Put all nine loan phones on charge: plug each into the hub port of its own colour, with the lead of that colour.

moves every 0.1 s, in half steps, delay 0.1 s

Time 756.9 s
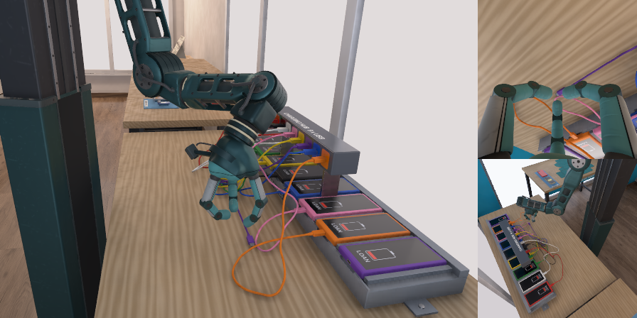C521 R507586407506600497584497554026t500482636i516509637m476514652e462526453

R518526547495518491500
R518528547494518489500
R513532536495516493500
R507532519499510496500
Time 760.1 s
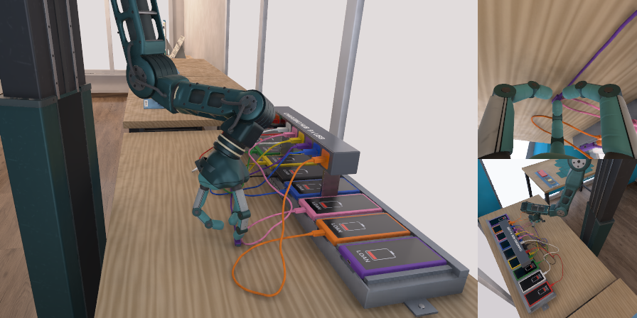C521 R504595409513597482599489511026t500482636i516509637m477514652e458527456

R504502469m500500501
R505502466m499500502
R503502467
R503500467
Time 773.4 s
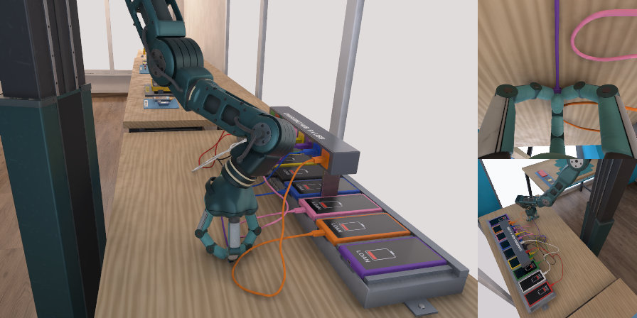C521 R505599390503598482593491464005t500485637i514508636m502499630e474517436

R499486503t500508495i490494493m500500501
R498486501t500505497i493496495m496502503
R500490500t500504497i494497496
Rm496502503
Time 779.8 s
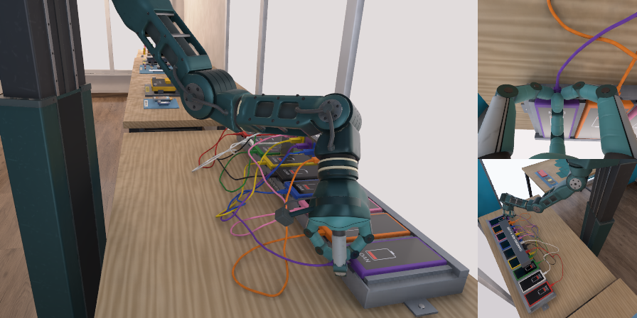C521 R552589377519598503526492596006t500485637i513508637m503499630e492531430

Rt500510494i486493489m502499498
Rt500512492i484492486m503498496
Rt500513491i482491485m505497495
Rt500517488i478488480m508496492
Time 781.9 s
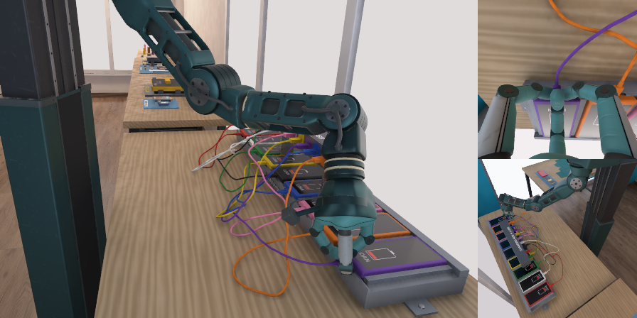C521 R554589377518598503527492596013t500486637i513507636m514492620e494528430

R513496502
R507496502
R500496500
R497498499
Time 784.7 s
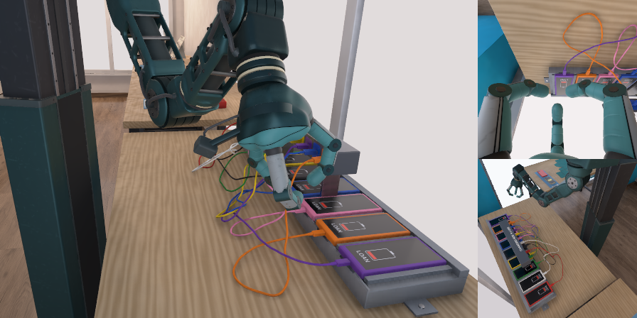C521 R527549363541591510523479595030t500476637i520512636m480511636e477532417

hold
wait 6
R500498500
hold
hold
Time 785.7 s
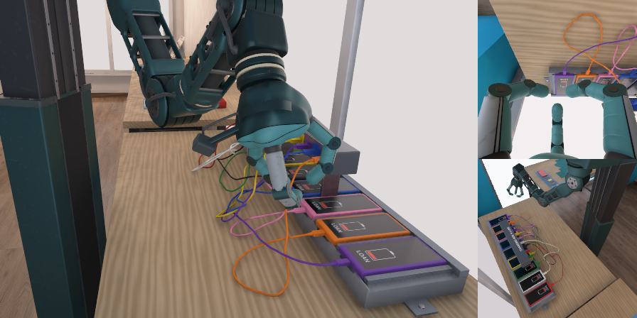C521 R528549363541591510523479595030t500476637i520512636m480511636e477532417

hold
hold
hold
hold
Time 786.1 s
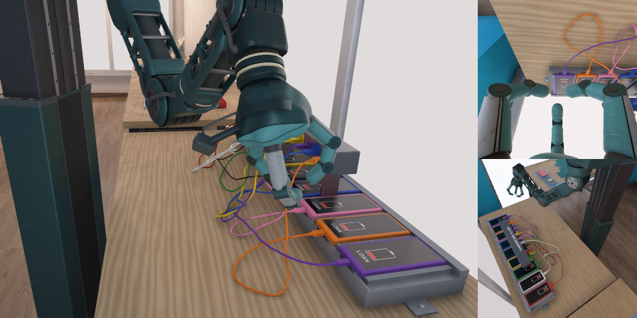C521 R527549363541591510523479595030t500476637i520512636m480511636e477532417

hold
hold
hold
hold
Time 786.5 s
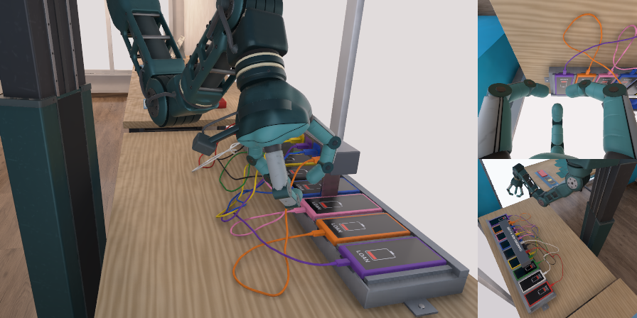C521 R527549363541591510523479595030t500476637i520512636m480511636e477532417

done
